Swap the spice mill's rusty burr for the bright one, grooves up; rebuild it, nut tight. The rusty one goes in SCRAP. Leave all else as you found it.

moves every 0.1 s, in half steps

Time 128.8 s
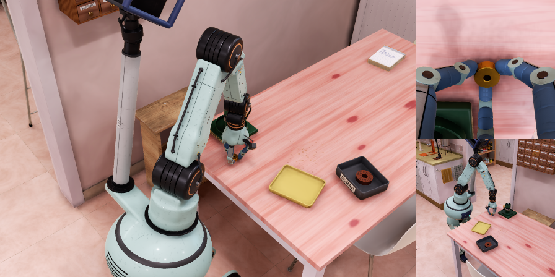C542 R526826577500600500401500484024t500481646i518511646m483510646e510688538

R500478500
R500462500
R500446500500498500500
R501422504500490500500
R501400509500480500500
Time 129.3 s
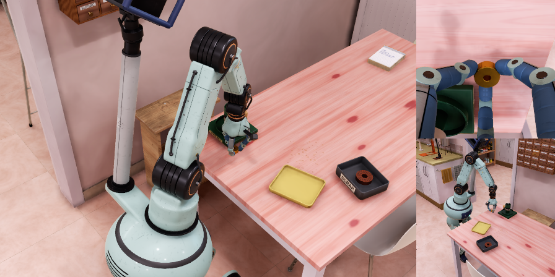C542 R526813578500600500402500481024t500481646i518511646m483510646e505682529

R500392519500472500500
R499398534500466500500
R498416554500462500500
R497438575499460502500
R497468594499458502500
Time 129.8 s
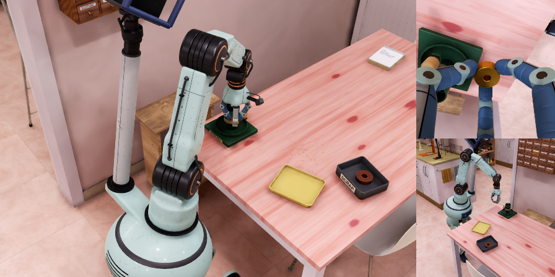C542 R525788589500600500413500451024t500481646i518511646m483510646e500679521

R497494605500458500500
R496506607500460500500
R496508601500464500500
R496506577502470501500
R497504552502478501500
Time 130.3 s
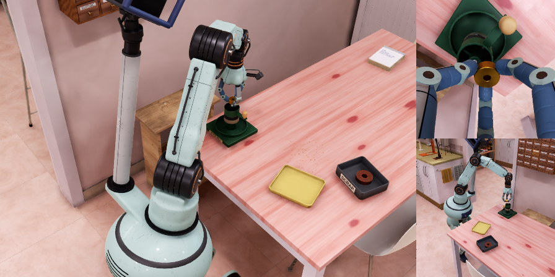C542 R525788616500600499435499424024t500481646i518511646m483510646e504688541

R500502525503488499500
Ri491494495m509497496
hold
hold
R500506500500500500500
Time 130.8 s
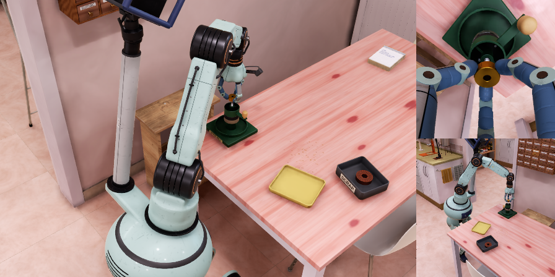C542 R524788619500600500440500420024t500481646i518511646m483510646e504689543

R498512499
R498512499
R500508500
R500508500
R500510500
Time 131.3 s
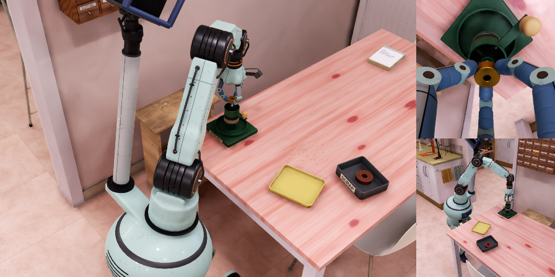C542 R524791619500600500440500420024t500481646i518511646m483510646e505689544

R500512500
R500512500
hold
R500502500
hold
hold
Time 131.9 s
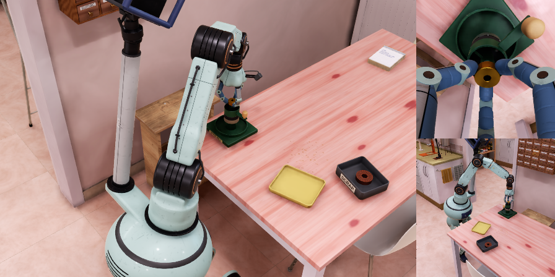C542 R524793619500600500440500420024t500481646i518511646m483510646e505690545

R500502500500522500500t500508496i488494494m510494495
R500502500500550500500i487493494m511494495
R500500500500576500500
R500500500500594500500i487494494
R500500500500602500500
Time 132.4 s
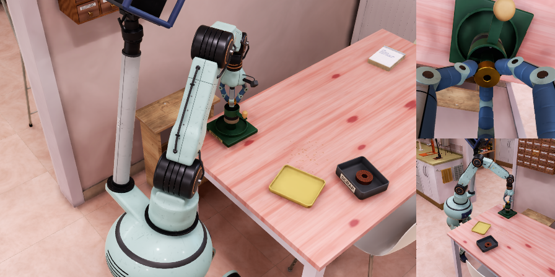C542 R524793619500600500405500470024t500481646i518510646m484510646e505690545

R500500500500604500500
R500500500502604501500
R498500499502604501500
R497500501500606500500
R499500502500604500500
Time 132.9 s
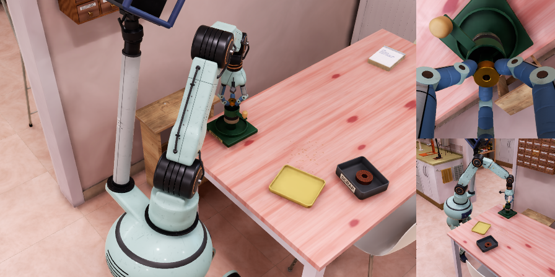C542 R524793619500600500422500563024t500480646i518510646m484509646e505690545

R499500502500604500500
R499500502502606501500
R499500502502604501500
R499500502500604500500
R499500502500604500500
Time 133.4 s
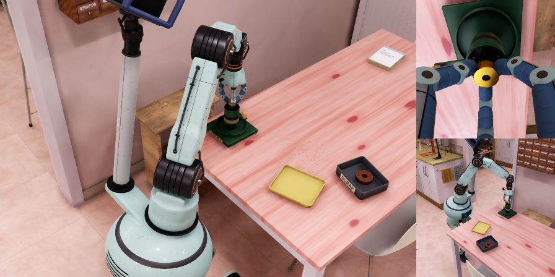C542 R524793618500600500509500600024t500480646i518509646m484509646e505690545

R499500504502604501500t500510496i487496495m510494495
R499500504502606501500
R499500502500606500500
R501500503500602500500
R501500503502602501500
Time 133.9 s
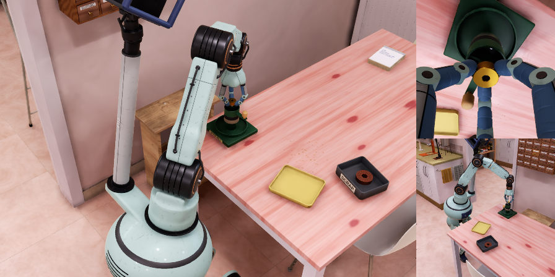C542 R524793618500600500588500548024t500480646i517510646m482508646e505690545

R501500503502604501500
R501500503500606500500
R501500503500606500500i489495495m512496495
R501500503500606500500
R502500501500604500500
